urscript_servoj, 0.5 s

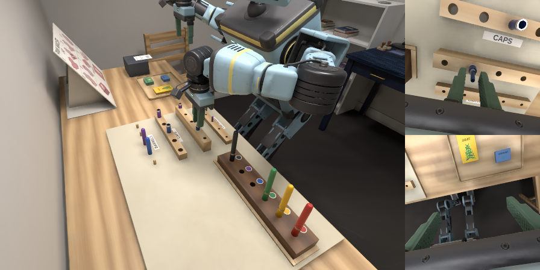R joints 150 52 -81 128 -56 103 -98, 340 -208 244, 0 0 -100, 0 -100 0, 110. L joints 134 44 -98 113 -81 86 -113, 472 188 89, 1 -1 -100, -1 -100 1, 22. Torso joints 343. Base. Camera 759 741 534, -38 -68 -63, -88 47 2
servoj([2.6233, 0.9108, -1.4135, 2.2408, -0.9715, 1.7915, -1.7173]) # right
rq_move(0) # right
servoj([2.3453, 0.7759, -1.7166, 1.9758, -1.4194, 1.5085, -1.9719]) # left
rq_move(203) # left
set_torso([0.343])
set_base([0.000, 0.000, 0.0000])

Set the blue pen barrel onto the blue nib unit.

servoj([2.6215, 0.9107, -1.4147, 2.2413, -0.9733, 1.7904, -1.7177]) # right
servoj([2.4177, 0.7413, -1.7115, 1.8803, -1.3430, 1.5532, -1.8002]) # left
rq_move(192) # left
set_base([0.000, 0.000, 0.0001])
